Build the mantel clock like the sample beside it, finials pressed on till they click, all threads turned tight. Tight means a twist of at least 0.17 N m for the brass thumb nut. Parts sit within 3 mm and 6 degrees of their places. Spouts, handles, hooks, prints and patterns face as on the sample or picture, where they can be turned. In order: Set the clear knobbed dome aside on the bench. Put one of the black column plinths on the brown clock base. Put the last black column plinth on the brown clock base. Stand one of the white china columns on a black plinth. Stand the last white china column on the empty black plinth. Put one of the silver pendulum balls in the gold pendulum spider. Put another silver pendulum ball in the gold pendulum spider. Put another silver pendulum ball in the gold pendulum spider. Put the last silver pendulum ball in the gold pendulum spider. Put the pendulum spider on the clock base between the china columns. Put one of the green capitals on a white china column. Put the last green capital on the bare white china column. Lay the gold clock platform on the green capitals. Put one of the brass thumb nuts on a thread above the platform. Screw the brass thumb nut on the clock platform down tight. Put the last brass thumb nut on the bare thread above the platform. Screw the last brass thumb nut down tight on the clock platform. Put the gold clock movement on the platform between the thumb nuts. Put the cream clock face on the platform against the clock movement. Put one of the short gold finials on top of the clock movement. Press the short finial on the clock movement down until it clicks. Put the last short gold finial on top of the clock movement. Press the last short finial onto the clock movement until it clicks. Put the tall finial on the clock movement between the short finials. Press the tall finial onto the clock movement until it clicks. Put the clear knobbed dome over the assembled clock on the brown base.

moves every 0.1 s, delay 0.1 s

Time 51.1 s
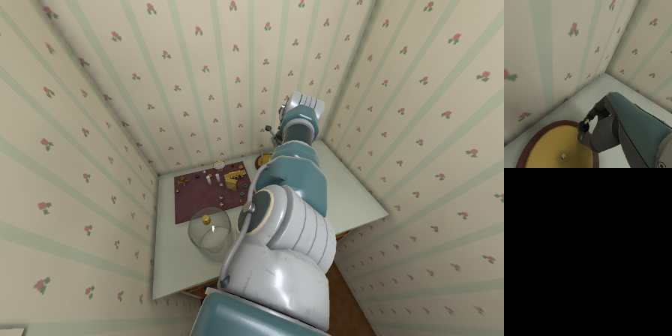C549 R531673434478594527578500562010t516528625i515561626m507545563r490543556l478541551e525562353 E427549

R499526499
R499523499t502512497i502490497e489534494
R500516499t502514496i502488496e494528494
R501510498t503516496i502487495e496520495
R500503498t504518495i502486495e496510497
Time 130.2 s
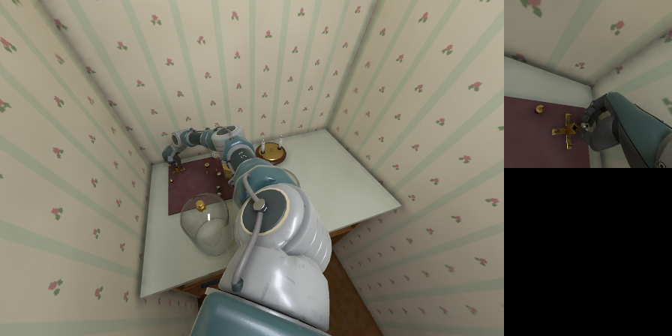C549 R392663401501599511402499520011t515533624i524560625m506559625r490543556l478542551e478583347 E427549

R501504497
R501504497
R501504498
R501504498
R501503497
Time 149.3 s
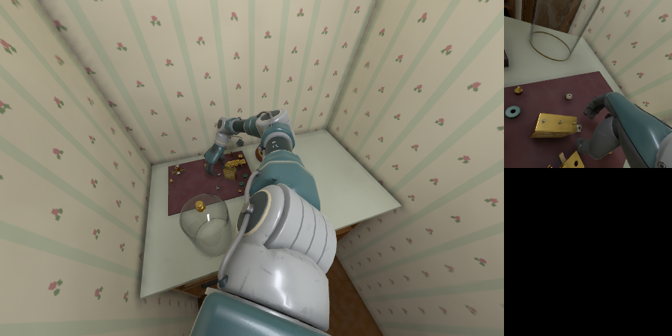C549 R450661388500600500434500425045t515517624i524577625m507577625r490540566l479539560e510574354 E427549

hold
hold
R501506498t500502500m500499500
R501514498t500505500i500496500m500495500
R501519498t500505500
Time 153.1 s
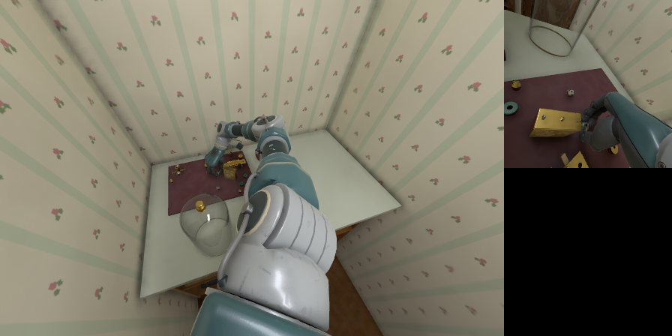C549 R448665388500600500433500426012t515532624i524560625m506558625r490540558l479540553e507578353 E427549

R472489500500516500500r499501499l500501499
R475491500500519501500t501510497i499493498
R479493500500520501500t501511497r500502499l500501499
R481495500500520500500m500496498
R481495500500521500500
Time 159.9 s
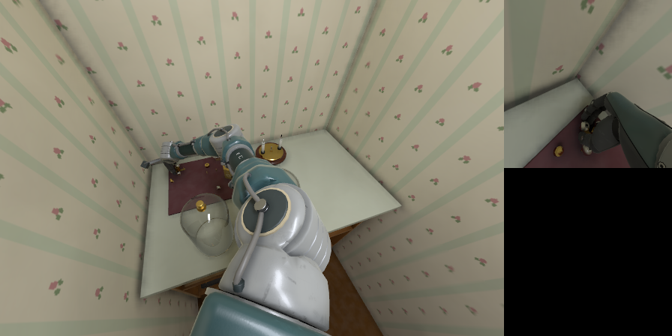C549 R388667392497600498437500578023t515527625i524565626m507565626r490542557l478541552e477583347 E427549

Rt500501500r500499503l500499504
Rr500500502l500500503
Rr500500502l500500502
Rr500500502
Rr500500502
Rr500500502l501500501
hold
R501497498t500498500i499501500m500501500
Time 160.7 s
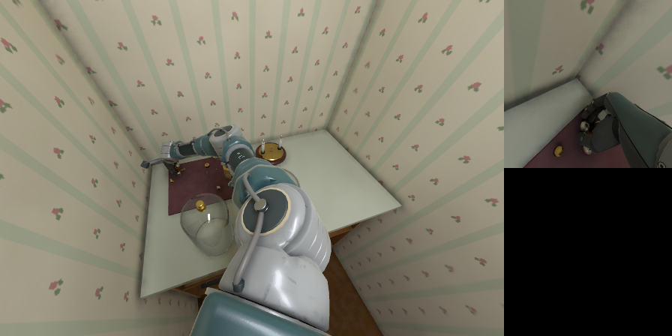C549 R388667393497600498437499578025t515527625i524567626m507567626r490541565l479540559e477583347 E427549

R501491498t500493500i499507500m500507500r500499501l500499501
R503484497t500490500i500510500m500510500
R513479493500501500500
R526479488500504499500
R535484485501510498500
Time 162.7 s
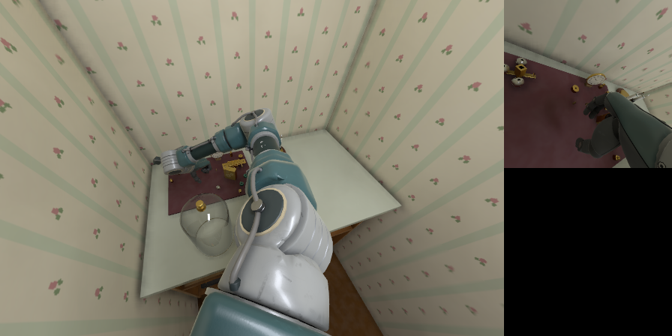C549 R435655374512599496532500595045t515517625i524577626m507577626r490540566l479539560e499574354 E427549

R533504487499517497500
R532507486498513498500
R526510489499507498500
R517511492
R508508496500501500500
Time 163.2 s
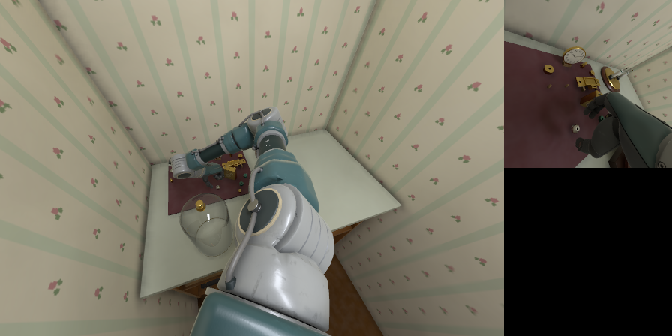C549 R450658368515599491552500586045t515517625i524577626m507577626r490540566l479539560e505573355 E427549

hold
R500499499500500500500
hold
R500500499t500505500i500497500m499496500
R500507500t500507500i500494500m499494500
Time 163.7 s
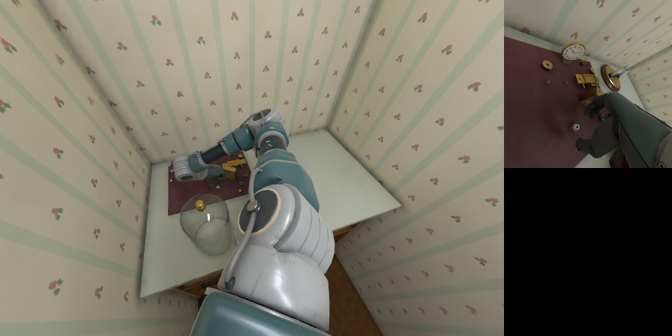C549 R451660368515598491552500585045t515517625i524577626m507577626r490540566l479539560e505573354 E427549

R499514500t500507500m500494500
R499518500t500505500i500494500m500494500e492507498
R500518499t500504499i500497500m500497499e492504499
R501511499t500501500i500497500m500498500e495503499
Rm500499500
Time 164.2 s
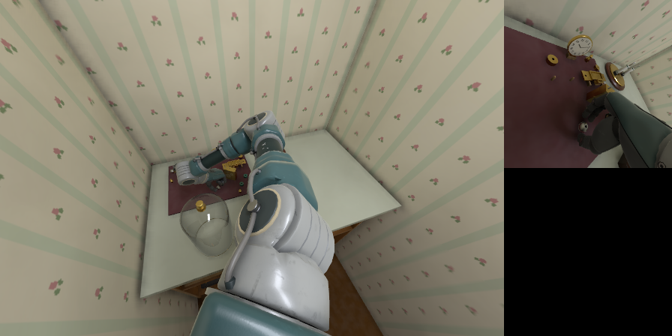C549 R451667368515598491552500585028t515526624i524569626m506569625r490540566l479539560e503576354 E427549

hold
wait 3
Rt500506500i500494500m500494500
hold
Rt500506500i500493500m500494500
Rt500506499i500493499m500494499
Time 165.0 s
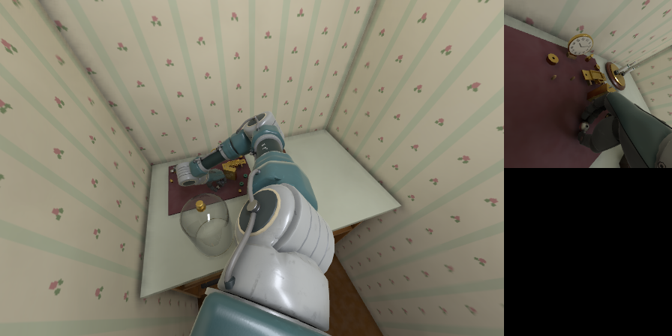C549 R451668368515598491552500585020t515529625i524565626m506564626r490540566l479539560e502577354 E427549

Rt500506500i500493500m500494500
Rt500501500i500497500m500497500
Rt501505498i499498499m500499499
Rt501510497i498496498m500497498r500500498l501501498
Rt502514495i498495497m500496497r500500497
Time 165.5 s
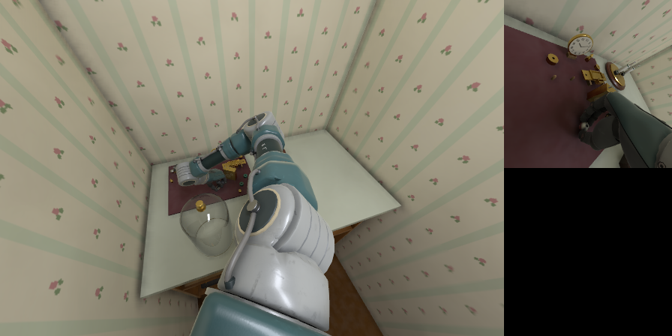C549 R451668368515598491552500585014t515531625i524560626m506559626r490540566l479539560e502577354 E427549

Rt502512497i499494498l501500497
Rt502512497i499493498m500494498r500500497l500500497
Rr500500497
Rr500500497l500500498
Rr500500497l501501498
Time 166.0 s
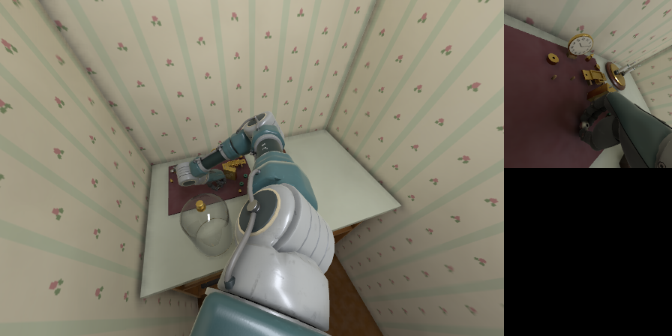C549 R451668368515598491552500585012t515533624i524560626m506559625r490540562l479540556e502577354 E427549

hold
R500496499r500501497l500501498
R499489500
R491484505500498500500
R478485512500496500500t501512496r499501499l500501498
R465490518500491500500
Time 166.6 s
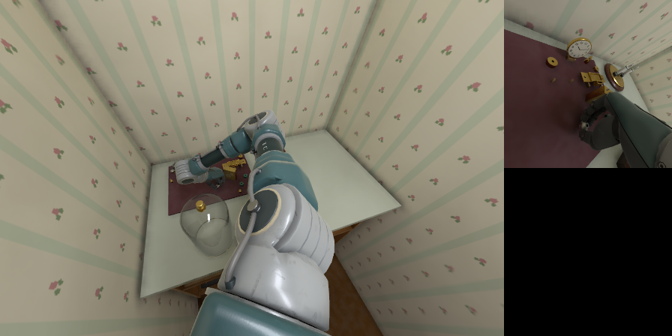C549 R449664369515598491551500586012t515533625i524560626m507559626r490541557l479541552e502575354 E427549

R458493522500485500500
R459495523500482500500r500502499
R463496522500481500500
R465497520500480499500
R465498519500480499500e478500496
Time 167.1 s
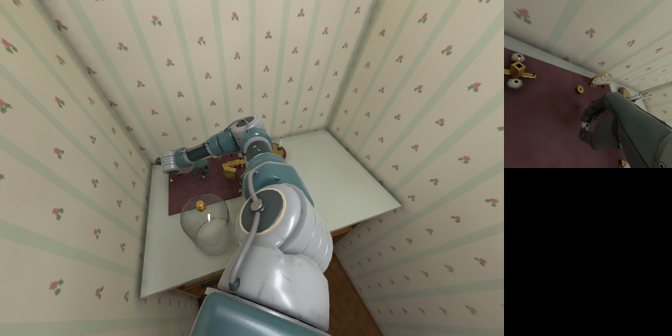C549 R430661380517598494529500596012t515533624i524560626m507559626r490543556l478542551e492578352 E427549

R464498520500480500500e478502495
R462498521500480500500e477504493
R462499521500481500500e473505491
R462499521501484500500
R467499519501489501500
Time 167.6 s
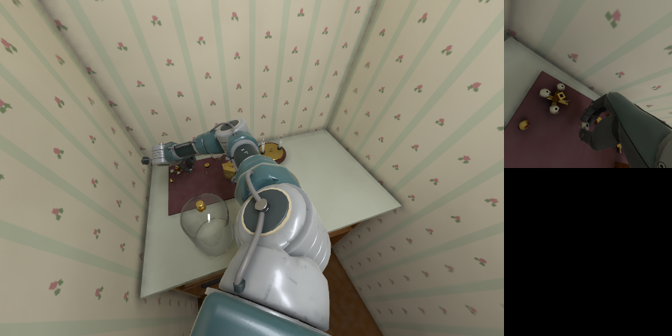C549 R411661391520598500495501600012t515533624i524560626m507559626r490543556l478542551e480580349 E427549

R475499514
R486499508
hold
R500499499
hold
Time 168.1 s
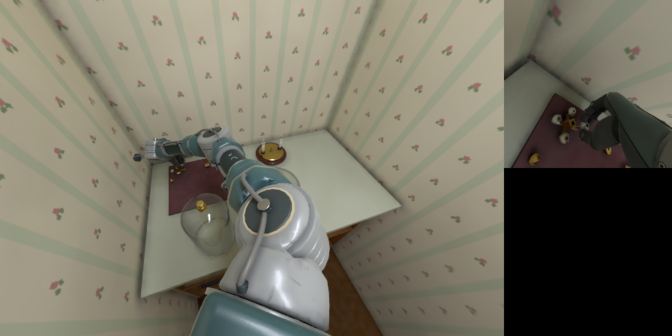C549 R400661398520598502485501599012t515533624i524560626m507559626r490543556l478542551e470582344 E427549

hold
hold
R502500499501500501500
R502501499
R502502499
R501502498
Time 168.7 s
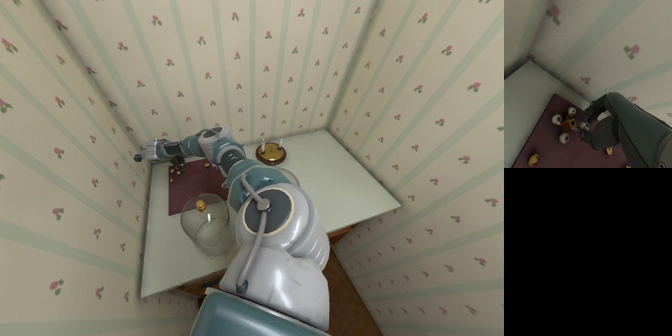C549 R401661398519598503485500599012t515533624i524560626m507559626r490543556l478542551e470582344 E427549

R501503498
R501504498
R501505499
R501505498
R501505498
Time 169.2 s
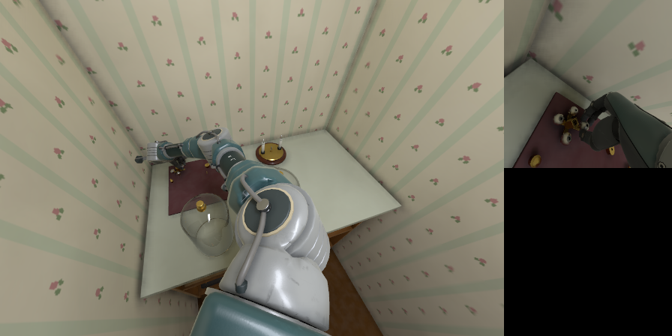C549 R401664398519598503485500599012t515533624i524560626m507559626r490543556l478542551e469583344 E427549

R501505498
R501505499
R501505499
R501504499
R501504498
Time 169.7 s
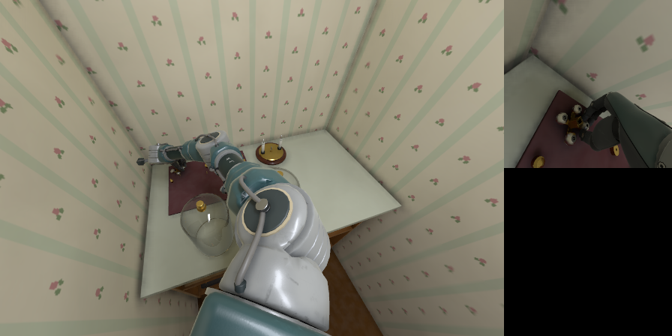C549 R401667398519598503485500599012t515533624i524560626m506559626r490543556l478542551e468585342 E427549

R501504498t503512496m499495497
R501499499
hold
hold
hold
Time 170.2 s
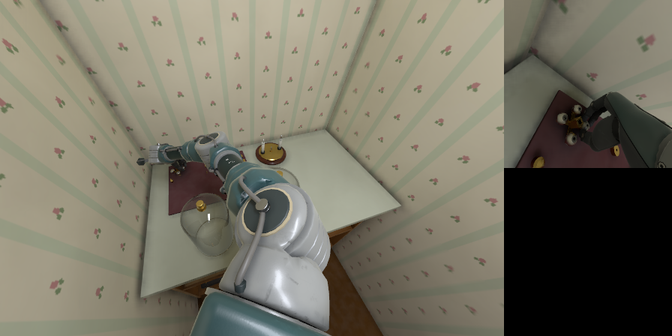C549 R400667398519598503485500599011t515533624i524560625m506559625r490543556l478542551e467585342 E427549

hold
R501499498
Rt501507498i499497499m500498499
Rt500501500i500499500m500499500
Rt500499500i500501500m500501500
Rt500498500i500501500m500501500
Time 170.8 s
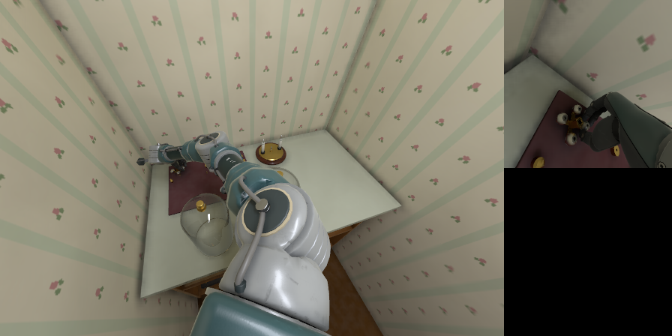C549 R401667398519598503485500599012t515532624i524560626m506559625r490543556l478542551e468585342 E427549

Rt500498500i500502500m500502500
R501499497t500497500i500503500m500503500
Rt500496500i500506500m500506500r500499502l500499501
Rt500497500r500500504l501498506
Rm501504500r500499504l500499504
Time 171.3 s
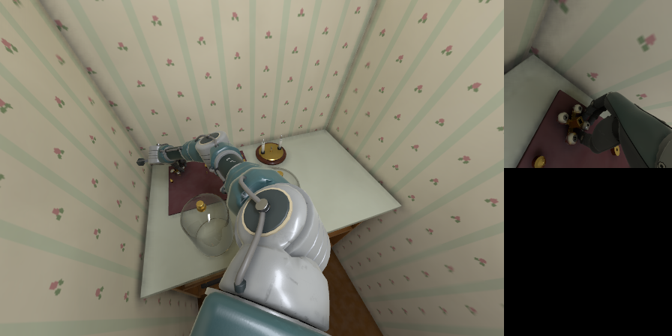C549 R401667398519598503485500599020t515528624i524564626m506563625r490543556l478541551e468585342 E427549

Ri500500499r500498506l500499503
Rr500498505l500500502
Rr500500503
Rr500500502
Rr500500502l500500502
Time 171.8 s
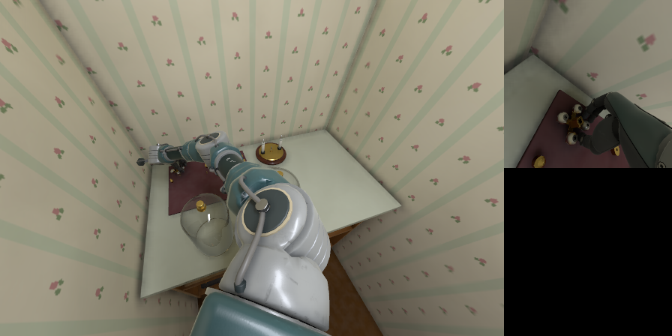C549 R401667398519598503485500599025t515527624i524566625m507567625r490541564l478540557e468585342 E427549

hold
R501496499
R501491499l501500501
R501487498
R502485498
R501488498l500499501
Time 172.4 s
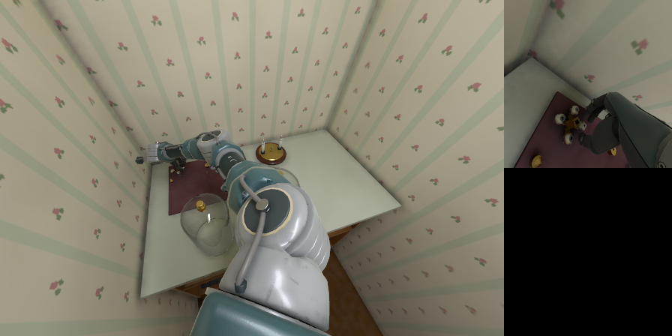C549 R401664398519598503485500599025t515527624i524566625m507567625r490541566l479540559e469584343 E427549

R501493498
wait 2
Ri500501501
Rt500497501i499505502m500497499
Rt500486502i497517503m499485488
Rt500472501i496529501m499479471
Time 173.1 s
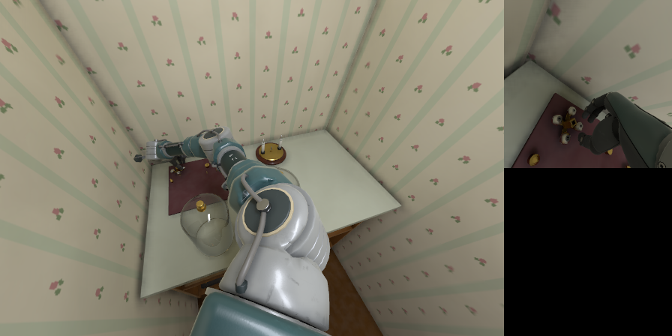C549 R401661398519598503485500599026t514526624i524568626m507566625r490541566l478539560e470583344 E427549

Rt501467498i494532497m499481459
Rt501474497i494522496m501493467
Rm501498479
hold
Ri499501500
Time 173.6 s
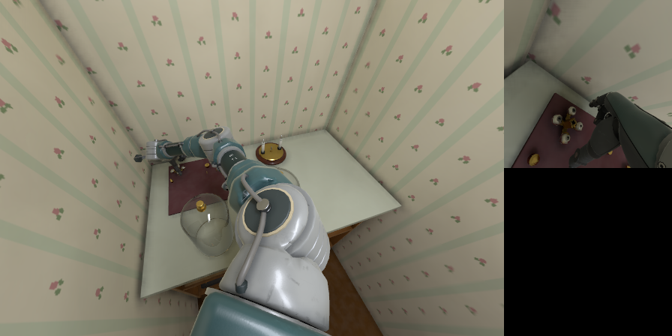C549 R401662398519598503485500599071t515489623i516605624m506544579r490541566l478539560e470583344 E427549

hold
R501498499500499500500t499508502i499489502m500500499
R501496498500497500500t500514502i500484502
R500494498500495499500t500516501i500485501
R500494498501491499500t500511500i500489500
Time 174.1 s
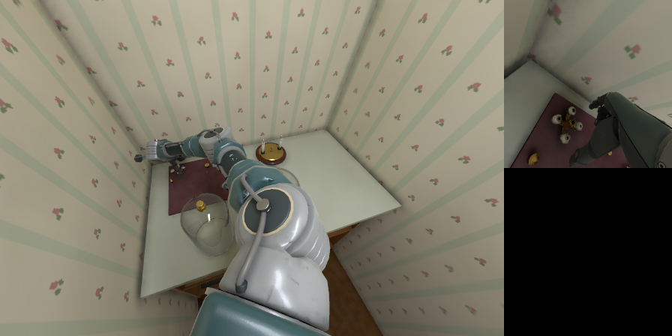C549 R401661398519598503483500599060t515494625i515595626m506543574r490541566l478539560e471582345 E427549

R499495497501488498500t500509500i500489500
R499495497501485498500t500511500i500489500
R498495497501483498500t500511500i500491500
R499496497501482498500t500509500
R499497496501481497500t500500499i500496500
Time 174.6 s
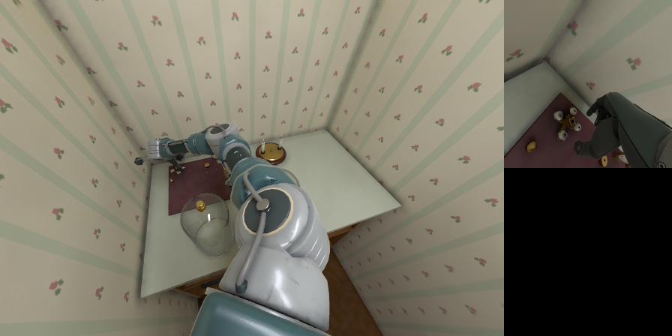C549 R400659397521597509462499593033t515513625i515578626m506543574r490541566l478539560e475580347 E427549

R498497496501481497500i500499500
R497497496501482498500t500502500
R498497496501482498500t500505500i500496499
R498498496502482498500t500501500i499500500e507494503
R498498496502482499500t500501500i500501500
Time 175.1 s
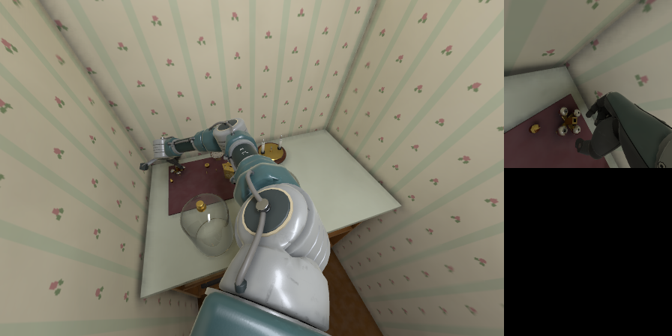C549 R398658397521596518434500575027t515517624i515574625m506543574r490541566l478539560e481579350 E427549

R497498496502482499500
R497498496502482499500
R497499496502482499500
R498499497502484499500
R498499496502487499500
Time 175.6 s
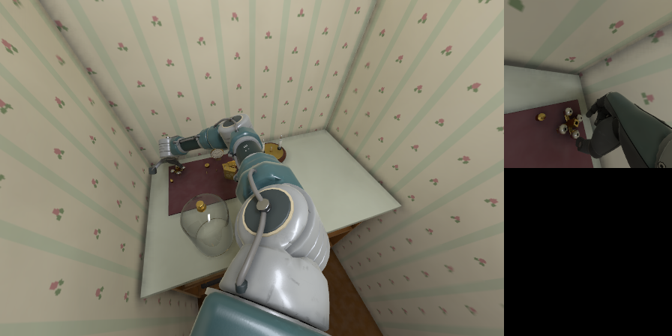C549 R396657396516595528414500551027t515518624i515575625m506543574r490541566l478539560e484577351 E427549

R496499496501491499500
R496499496501494500500
hold
hold
hold
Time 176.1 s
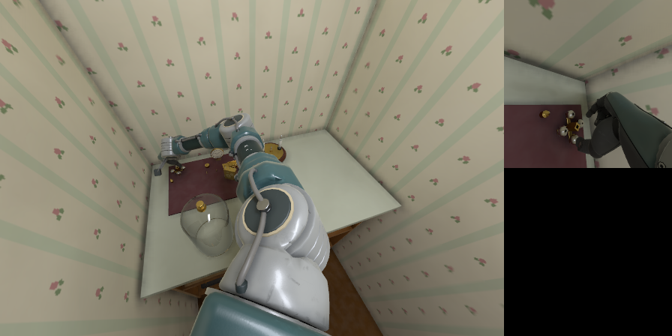C549 R394658395513594532407500537026t515518624i515575625m506543574r490541566l478539560e485576351 E427549

hold
R501506498500499500500t500501500i500499500
R501512498500497500500t500505500i500495500
R501517497
R501515498t500505500i500495500
R501509498t500504500i500495500
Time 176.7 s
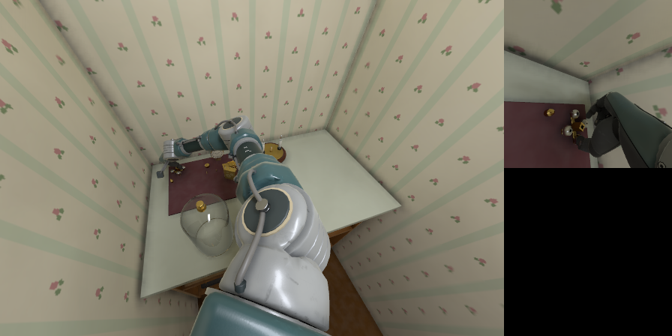C549 R394662395512594532406500535021t515521624i515572626m506543574r490541566l478539560e484578351 E427549

Rt500504500
Rt499500500i500499500
Rt500505499i500495499m500500499r500500499l500500499
Rt500502500i500497500m500501500r500499500l501500500
Rt500504500i500495500
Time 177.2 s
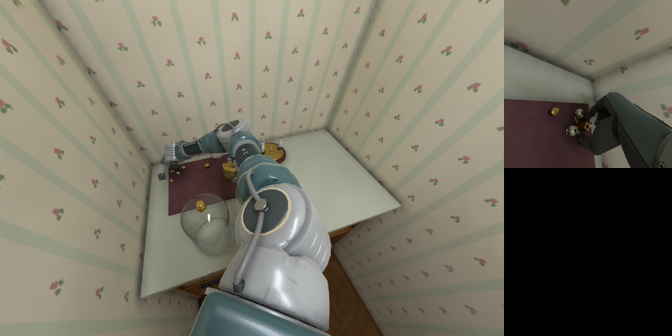C549 R394665395512594532406500535013t515527624i516566625m506543574r490541566l478539559e483580350 E427549

Rt500503500i500496500m500500501
Rt500504500i500495500
Rt500504500i500495500
Ri500495500
Rt500504500i501495500
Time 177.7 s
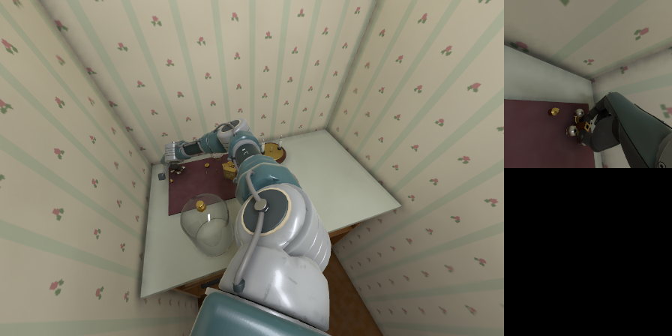C549 R394664395512594532406500535005t515532624i516560626m506543574r490540566l479539560e483580350 E427549

Rt500504500i500500499
Rt500504499i501496499
Rt500509497i501490497m500500497r500501498l500501498
Rt501513496i502484495r500500497l500500497
Rm500500497r500500497
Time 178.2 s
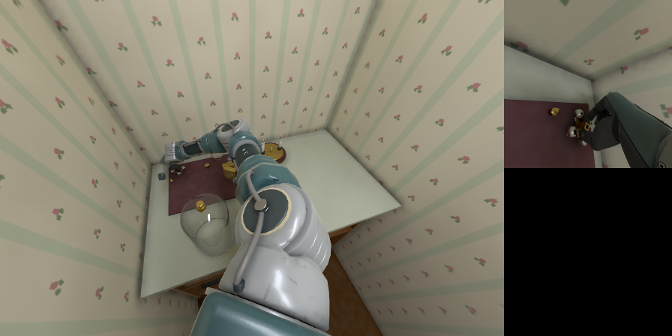C549 R394664395512594532406500535002t515533624i516558626m506543573r490540565l479539558e483580350 E427549

Rt502514495i503485494m500500497r500500497l501500497
Rm500500497r500500497
Rt502515495m500500497r500500497l501501498
Ri502486495m500500497r500500497l500500498
hold
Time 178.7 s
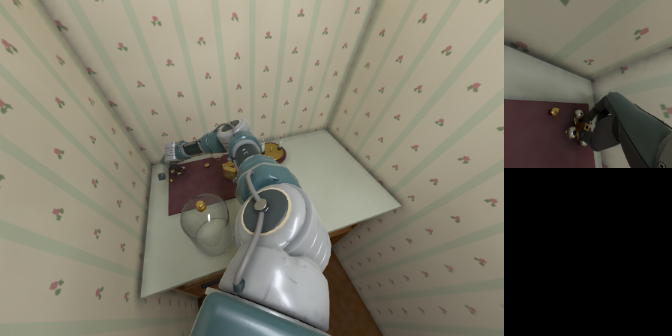C549 R394664395512594532406500535002t516533624i517557625m506544568r490540560l479540555e483580350 E427549

R501498499m500500497r500501497l500500498
R502492499
R505484499m500500497l500501498
R515476502
R527472505m500501498r499501499l500501499
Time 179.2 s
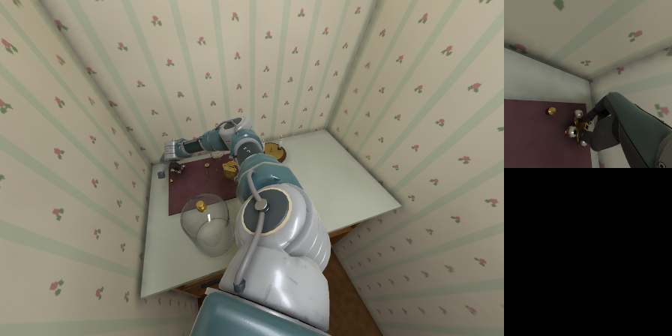C549 R395661395512594532406500535002t516533624i517557626m506544564r491541557l479540552e485578351 E427549

R538469509500502500500
R543468510500504500500
R546468511499507499500r500502499l500501500
R546470510499508499500
R546471511500510500500
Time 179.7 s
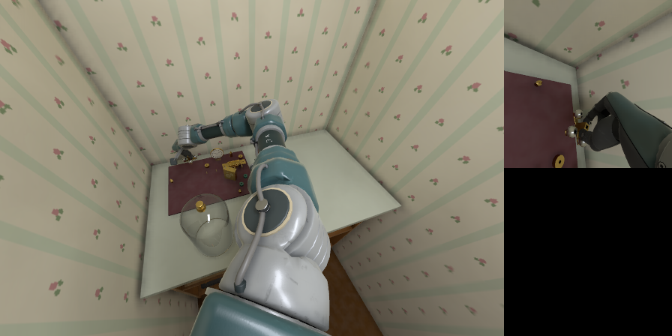C549 R415646401514594531409500541003t516533624i517557626m507545563r490542556l478541551e503568355 E427549

R547472512500511500500
R548472512500511500500
R549473512500512499500
R549475512500512499500
R549476513500513499500
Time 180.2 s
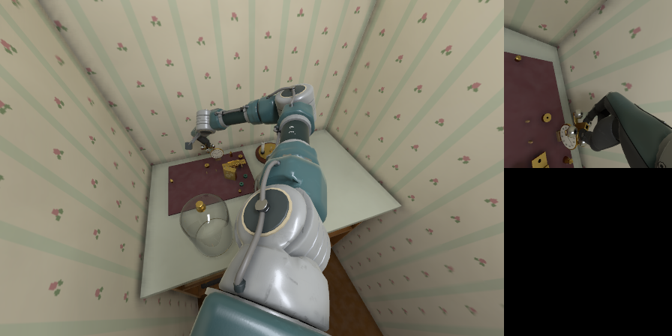C549 R439632408520594528418500558002t516533624i517557626m507545563r490543556l478542551e522557354 E427549

R549477513500513500500e530485491
R550478513500513500500e530489489
R551480513500513500500e528490488
R552481513499513499500e524487488
R552484513499513499500e522488488
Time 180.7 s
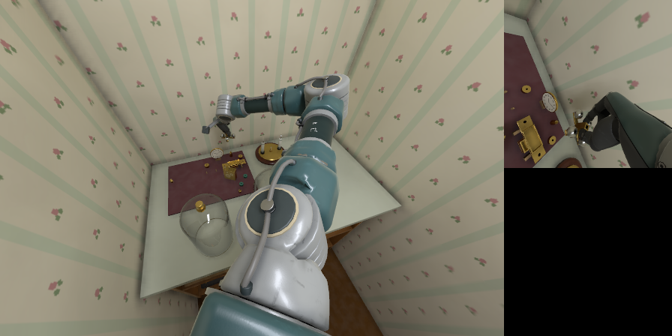C549 R464622415526594523434500575002t516533624i516557626m507545563r490543556l478542551e538549349 E427549

R552486514500513500500
R553490514500513500500
R554494514500513499500
R553500515500512499500
R552507514500511500500
